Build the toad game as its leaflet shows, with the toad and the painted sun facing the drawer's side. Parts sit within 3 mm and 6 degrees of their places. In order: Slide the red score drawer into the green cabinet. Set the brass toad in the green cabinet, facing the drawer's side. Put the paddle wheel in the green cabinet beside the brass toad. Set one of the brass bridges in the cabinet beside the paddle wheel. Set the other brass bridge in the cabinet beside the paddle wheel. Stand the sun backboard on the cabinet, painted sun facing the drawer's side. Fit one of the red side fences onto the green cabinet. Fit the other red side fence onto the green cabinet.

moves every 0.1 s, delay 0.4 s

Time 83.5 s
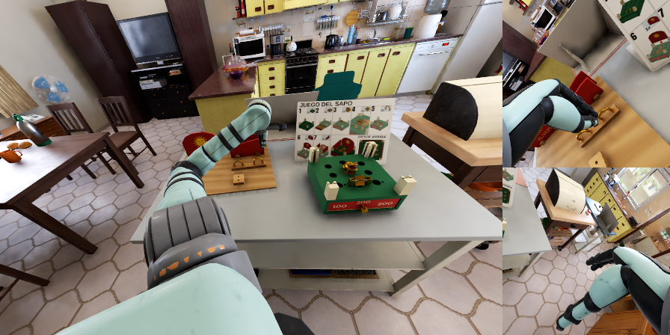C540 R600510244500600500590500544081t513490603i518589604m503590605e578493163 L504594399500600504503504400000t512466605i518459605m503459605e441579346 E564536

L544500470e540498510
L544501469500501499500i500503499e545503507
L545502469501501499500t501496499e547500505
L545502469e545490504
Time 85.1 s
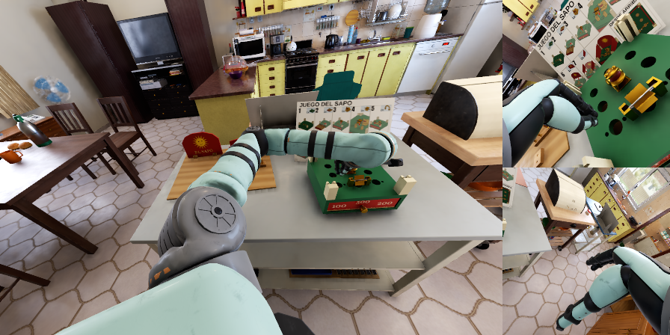C540 R600510244500600500590500544081t513490603i518589604m503590605e578493163 L566603359500600508500508400000t512466604i518458605m503459605e494563355 E564536

L466493522499500500500t500508500i501490501m500490501
L459492525t500512500i501485501m500485501
L457491527499499500500t501511500i501485501m500487500
L457492528499499500500i500488500
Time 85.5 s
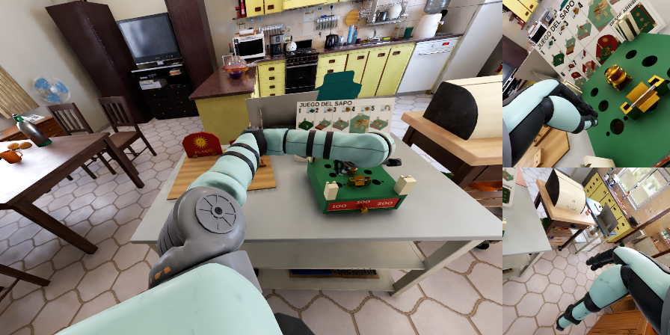C540 R600510244500600500590500544081t513490603i518589604m503590605e578493163 L562602361500600508500508400000t512466604i518459605m503459605e488561356 E564536

L457494528499499500500i499495499
L457494527m500499500
L456495527499499501500
L456496527
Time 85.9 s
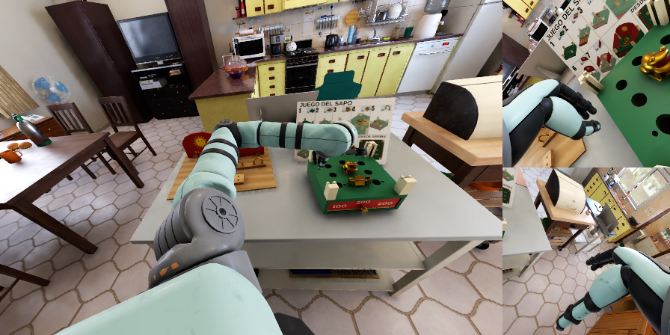C540 R600510244500600500590500545081t513490603i518589604m503590605e578493163 L548600371501600506500506400015t512475604i518448607m503446605e473556357 E564536

L457496527499499500500
L457497527
L457499527
L458501527499500500500
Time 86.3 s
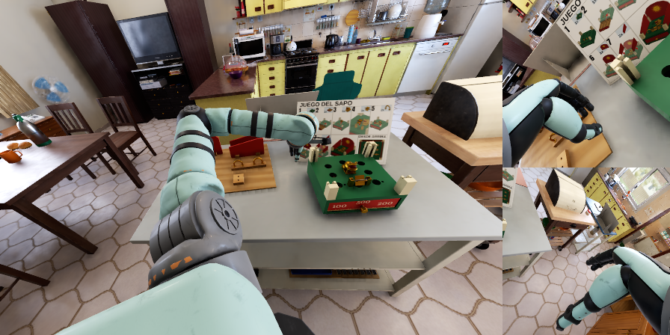C540 R600510244500600500590500544081t513490603i518589604m503590605e578493163 L526598385500600505501505400022t513478604i517443606m503443605e452536351 E564536

L458505527499499500500
L458509526499499499500
L459513525
L459517525500499500500
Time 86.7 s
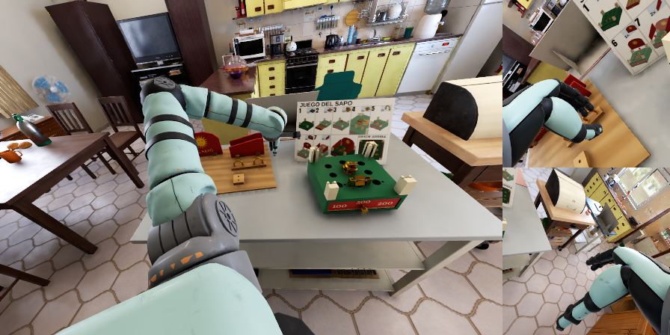C540 R600510244500600500590500544081t513490603i518589604m503590605e578493163 L508599397500600504502504400022t513478604i517443606m503443605e447520343 E564536

L461520524499499500500
L463522523
L465521522
L468519519500499500500
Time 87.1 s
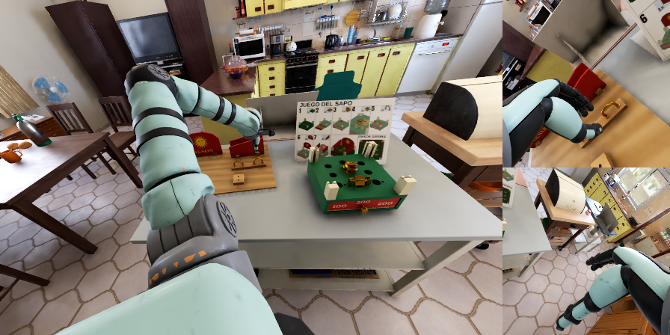C540 R600510244500600500590500544081t513490603i518589604m503590605e578493163 L492603408501600502502502400022t513478604i517443606m503443605e446518341 E564536

L477514514
L485509509
L492503504
hold
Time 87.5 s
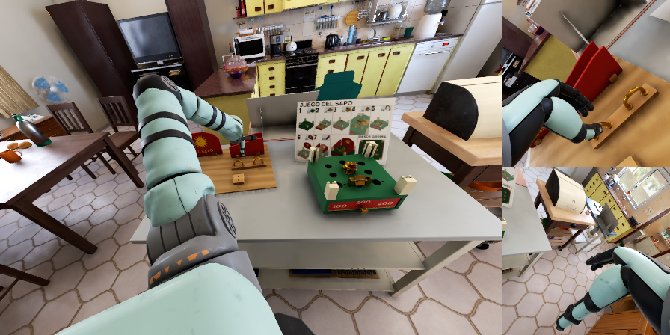C540 R600510244500600500590500544081t513490603i518589604m503590605e578493163 L475613419501600501503500400022t513478604i517443606m503443605e446523344 E564536

hold
L500498498
L500500498
L499510498500500501500
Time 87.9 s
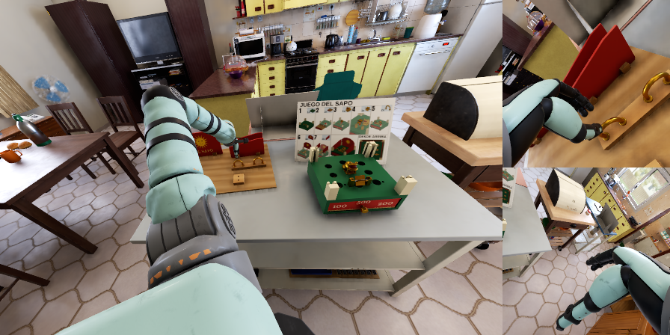C540 R600510244500600500590500544081t513490603i518589604m503590605e579493163 L468618424501600500504500400022t513478604i517443606m503443605e446528346 E564536

L499519497500499501500
L499520497
L500515498
L500507499
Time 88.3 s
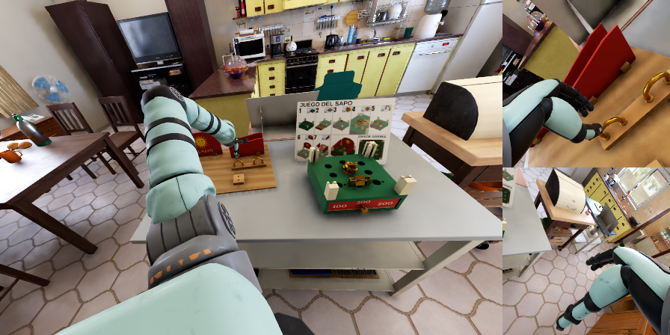C540 R600510244500600500590500544081t513490603i518589604m503590605e578493163 L468618424501600500504500400022t513478604i517443606m503443605e446528346 E564536

hold
hold
hold
hold
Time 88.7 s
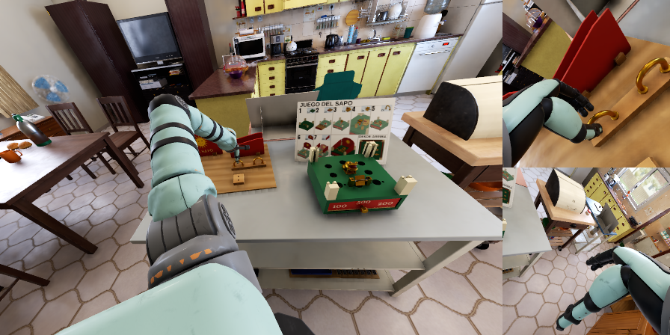C540 R600510244500600500590500544081t513490603i518589604m503590605e578493163 L468627423500600500505500400022t513478604i517443606m503443605e446534348 E564536

Lt500496500i500507499m500504500
hold
Lm500505500
Lt500497500i500504500m500505500
Lt500497500i500503500m500505500
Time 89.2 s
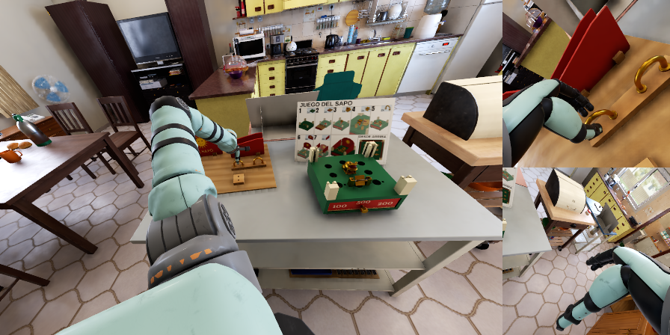C540 R600510244500600500590500544081t513490603i518589604m503590605e578493163 L468627423500600500505500400022t513478604i517443606m503443605e446534349 E564536

L499498498i500504500m500505500
Lt500497500i500504500m500505500
Lt500497500i500504500m500505500
Lt500498500i500505500m500505500
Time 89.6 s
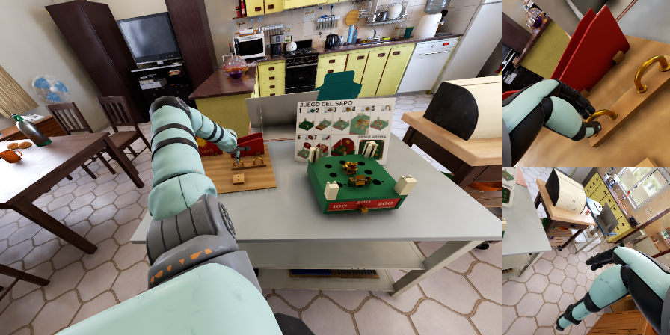C540 R600510244500600500590500544081t513490603i518589604m503590605e578493163 L468627423500600500505500400011t513474604i517450605m503449605e446534349 E564536

Li500501499m500501499
Lt500494498i500503498
Lt501490496i500504497m500501498
Lt501490497m500502499
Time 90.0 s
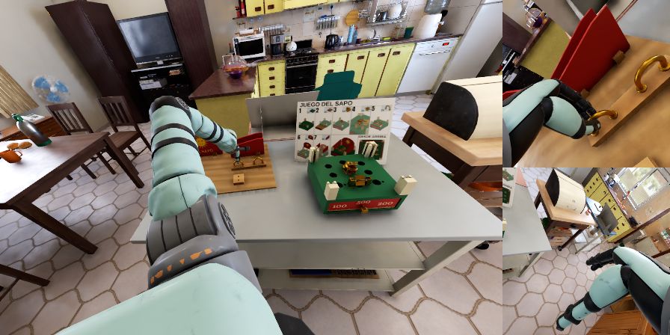C540 R600510244500600500590500544081t513490603i518589604m503590605e578493163 L468627423500600500505500400005t513472604i517454605m503454606e446534349 E564536

Li500506498m500504498
L500491498
L500481498
L501474497
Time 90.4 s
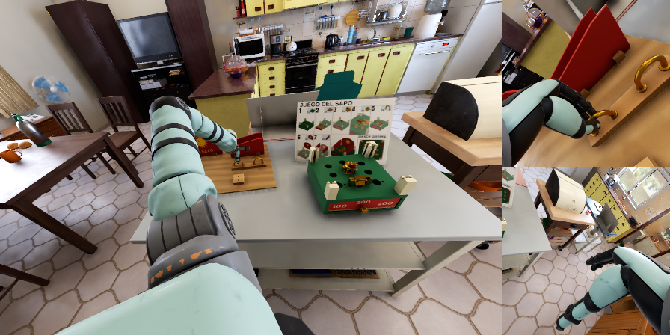C540 R600510244500600500590500544081t513490603i518589604m503590605e578493163 L468627423500600500505500400004t513471604i518454605m503454605e446534349 E564536

L504472495
L515475488
L530480478500501500500
L540484472
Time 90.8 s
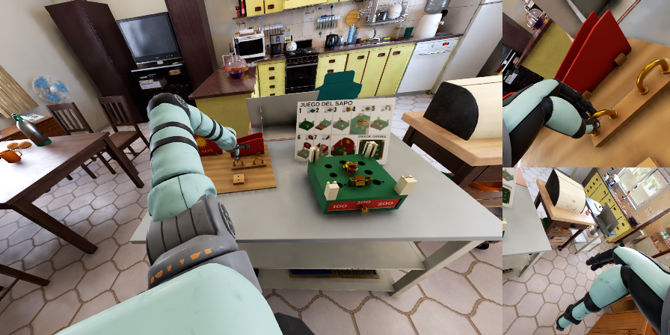C540 R600510244500600500590500544081t513490603i518589604m503590605e578493163 L468623423500600500505500400003t513471604i518455605m503454605e446530347 E564536

L543485470501501500500
L544485469
L545486468
L545487468501501499500
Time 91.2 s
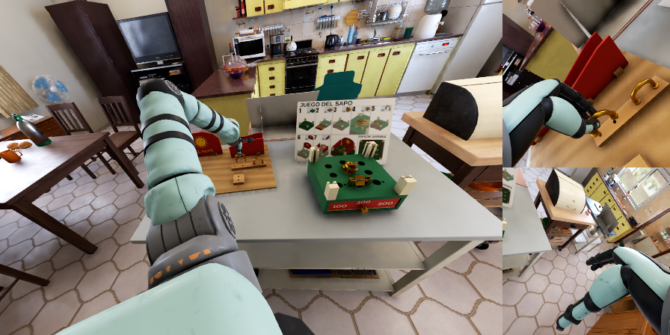C540 R600510244500600500590500544081t513490603i518589604m503590605e579493163 L475614418500600501504501400003t513471604i518455605m503454605e446524344 E564536

L545488469
L545490469
L546491468500501500500
L546491468501501500500
